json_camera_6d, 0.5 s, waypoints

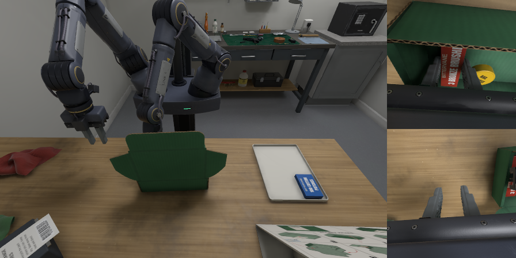R -320 36 583, 3 76 65, 100 -4 0, 30. L -134 156 647, 3 94 35, 100 -4 1, 33. Base. Camera 1422, -2 -76 -65
{"right": {"position": [-0.320, 0.036, 0.583], "rotation": [-0.028, -0.651, 0.758, 0.999, -0.038, 0.004], "gripper": 0.030}, "left": {"position": [-0.134, 0.156, 0.647], "rotation": [-0.020, -0.352, 0.936, 0.999, -0.039, 0.007], "gripper": 0.033}, "base": [0.000, 0.000, 0.000]}

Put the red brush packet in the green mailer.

{"right": {"position": [-0.320, 0.037, 0.583], "rotation": [-0.019, -0.653, 0.757, 1.000, -0.030, -0.001], "gripper": 0.030}, "left": {"position": [-0.134, 0.159, 0.650], "rotation": [-0.027, -0.351, 0.936, 0.999, -0.042, 0.014], "gripper": 0.045}, "base": [0.000, 0.000, 0.000]}
